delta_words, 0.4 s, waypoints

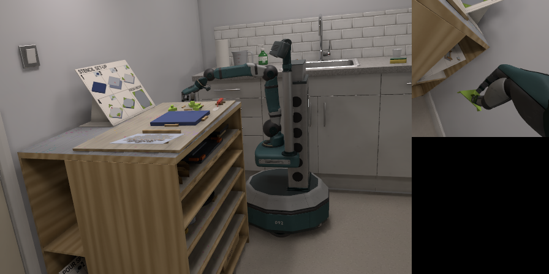R -159 430 2208, -25 96 15, -96 -23 -13, 1, tips 15 36 124, 16 58 126, 7 45 63. Base. Camera 1227, -3 28 96, 100 9 0

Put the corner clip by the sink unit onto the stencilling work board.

R right 10 up 110 near 50 ccw 5 tipright 1 close 1t501508497i502491497m500500500 B500500499
